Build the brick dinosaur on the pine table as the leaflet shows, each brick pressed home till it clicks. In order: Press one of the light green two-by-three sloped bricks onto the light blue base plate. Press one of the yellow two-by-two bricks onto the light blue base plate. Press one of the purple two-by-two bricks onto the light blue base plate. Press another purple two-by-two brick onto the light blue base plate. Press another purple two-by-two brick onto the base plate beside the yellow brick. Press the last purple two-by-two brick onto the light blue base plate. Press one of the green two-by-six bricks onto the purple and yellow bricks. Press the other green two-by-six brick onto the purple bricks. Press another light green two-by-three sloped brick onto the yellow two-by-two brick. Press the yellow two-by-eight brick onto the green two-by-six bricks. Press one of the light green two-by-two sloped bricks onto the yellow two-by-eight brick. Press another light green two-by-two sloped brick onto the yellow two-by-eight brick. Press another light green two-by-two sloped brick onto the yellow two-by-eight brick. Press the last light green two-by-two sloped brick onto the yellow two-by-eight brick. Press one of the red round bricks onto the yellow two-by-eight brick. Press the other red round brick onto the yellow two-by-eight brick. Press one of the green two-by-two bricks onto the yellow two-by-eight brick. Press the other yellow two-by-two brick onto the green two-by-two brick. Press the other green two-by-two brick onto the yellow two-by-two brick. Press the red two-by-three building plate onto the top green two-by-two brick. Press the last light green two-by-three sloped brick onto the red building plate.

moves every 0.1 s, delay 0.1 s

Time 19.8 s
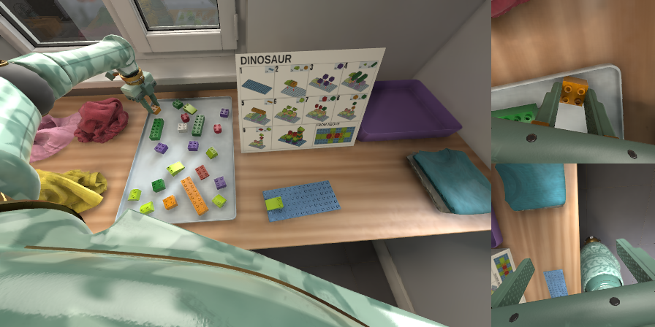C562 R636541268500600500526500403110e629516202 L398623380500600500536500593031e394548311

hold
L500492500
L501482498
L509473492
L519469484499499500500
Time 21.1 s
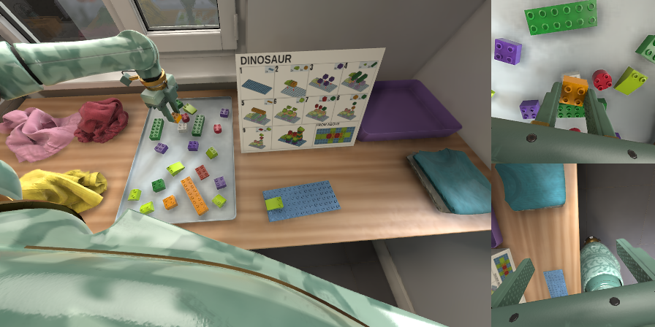C562 R636541268500600500526500403110e629516202 L435610353500600501527499596031e384539304

L544500466499494500500
L544500466499493499500
L544501466499492499500e520496516
L544501465499492500500e524497518
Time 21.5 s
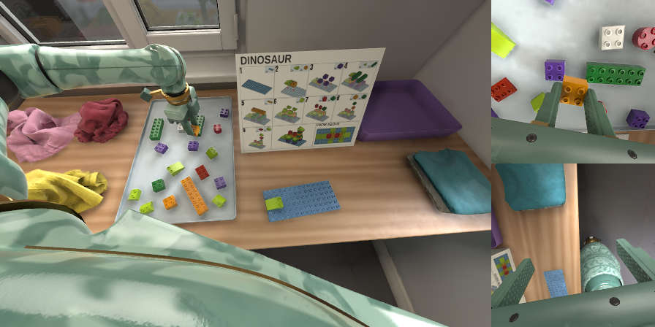C562 R636541268500600500526500403110e629516202 L454610339500600501517499599031e391539309

L544500466499492500500
L543500466499492500500
L543500466499492500500
L543500466500492500500
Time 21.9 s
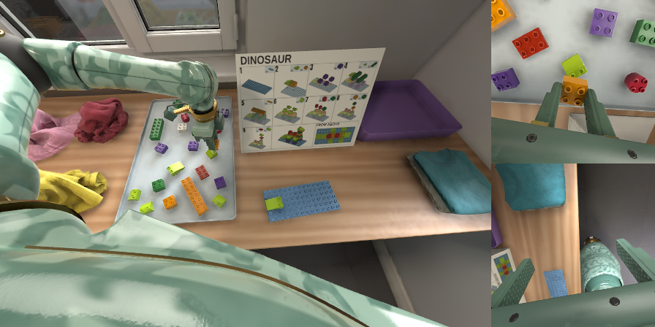C562 R636541268500600500526500403110e629516202 L474610324499600500505500600031e404539318

L543500467500493500500
L543500466499493499500
L543500467499493499500
L542500467500494500500
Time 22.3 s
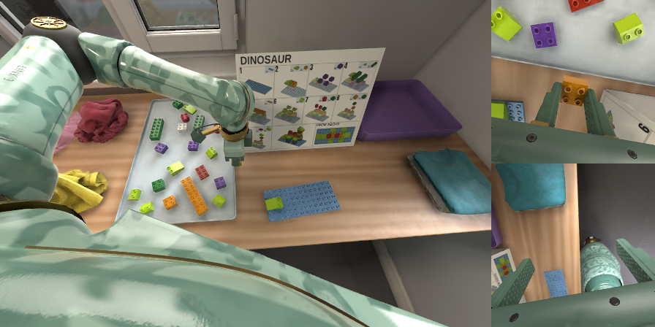C562 R636541268500600500526500403110e629516202 L493611310500600500494500600031e425538324

L542500467500494500500
L543500466500495499500
L543500467500496499500
L542501468500497499500
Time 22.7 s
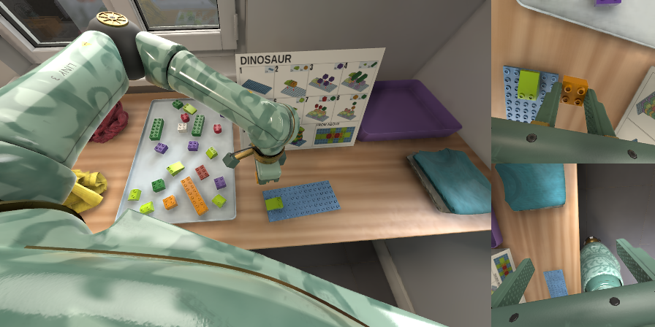C562 R636541268500600500526500403110e629516202 L512611296499600500486500599031e449538325

L539504471500497499500
L533506475
L522508483500499500500
L512508491500499500500
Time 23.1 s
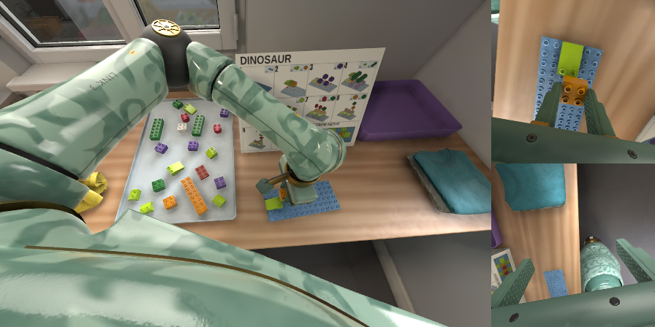C562 R636541268500600500526500403110e629516202 L527614285499600500483499599031e467539320

L504505497
hold
L500500500
hold
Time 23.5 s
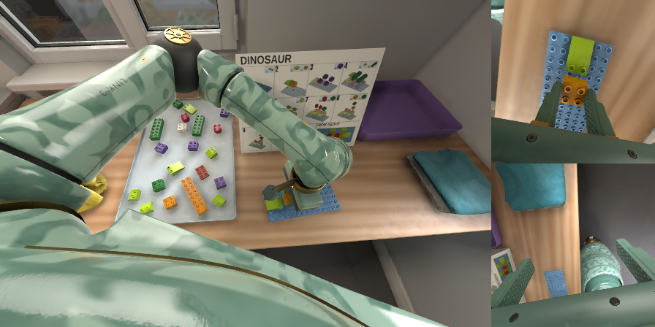C562 R636541268500600500526500403110e629516202 L528615285499600500483500599031e468540319

L500501500
L499506500499500499500
L499511500
L498511499
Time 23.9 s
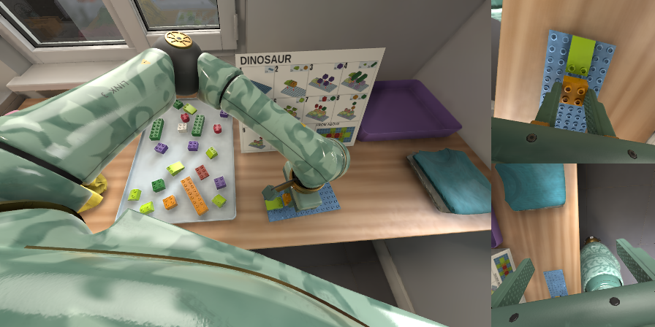C562 R636541268500600500526500403110e629516202 L528618285500600499483501598031e467543319

L498509499
L499507499
L500505500
L500504500
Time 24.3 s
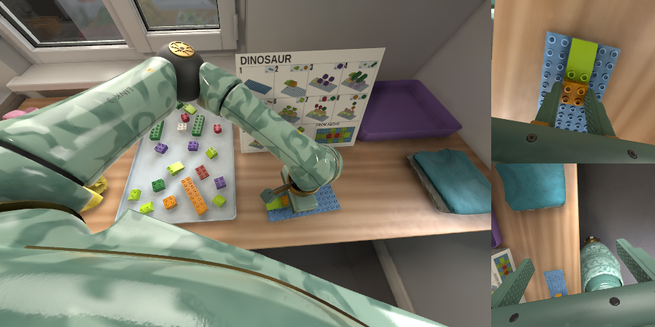C562 R636541268500600500526500403110e629516202 L527621284500600499483501598031e467545319

L500504500
L500507500
L499511500
L499514500
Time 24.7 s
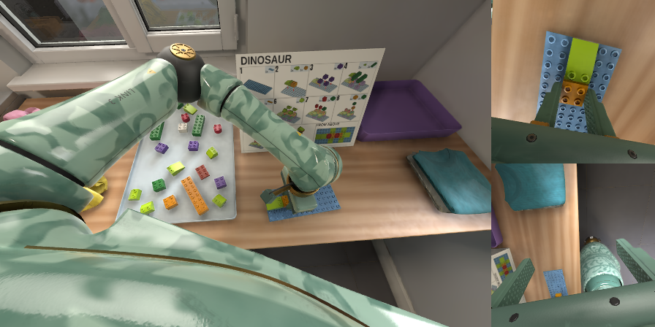C561 R636541268500600500526500403110e629516203 L528622285501600500483500599031e468546319

L499517500
hold
hold
hold
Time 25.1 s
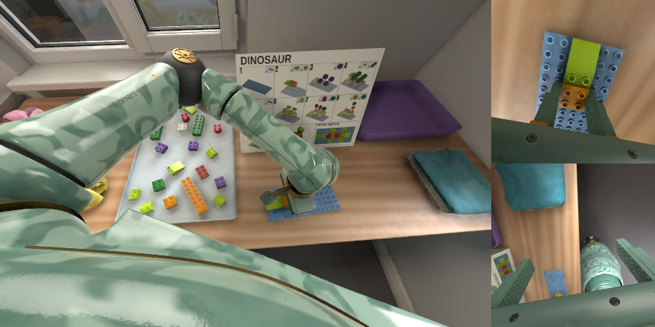C561 R636541268500600500526500403110e629516203 L528624285501600500483500599031e468547319

hold
L499504500
L499501500500500500510
L499500500500500500504
hold
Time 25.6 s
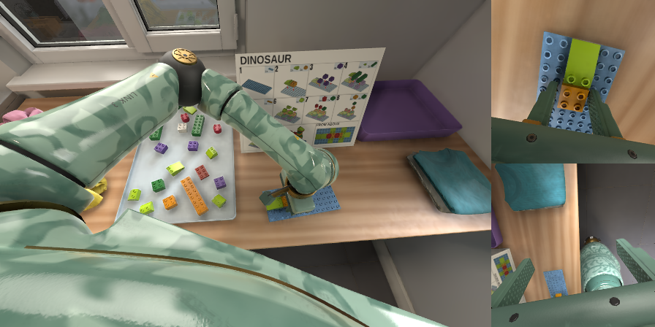C562 R636541268500600500526500403110e629516202 L527624284501600500483500599035e467547319

L500496500
L500494500
L500495500
hold
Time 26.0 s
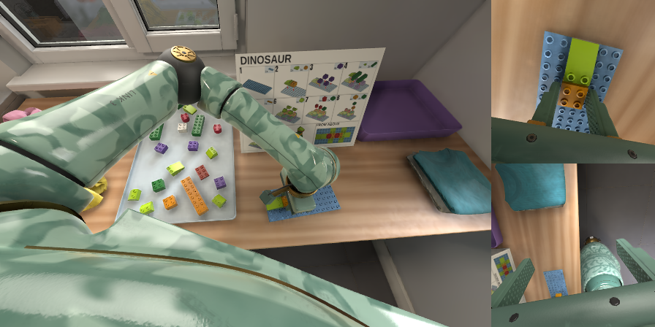C562 R636541268500600500526500403110e629516202 L527622284501600500483500599035e467546319

hold
L499500499500500500465
hold
hold
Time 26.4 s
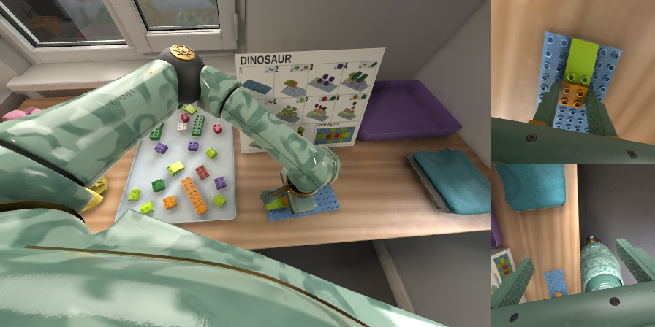C562 R636541268500600500526500403110e629516202 L527622284501600500483500599031e467546319

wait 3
L500499500
L500498500e499502500
L500496500e499501500
hold
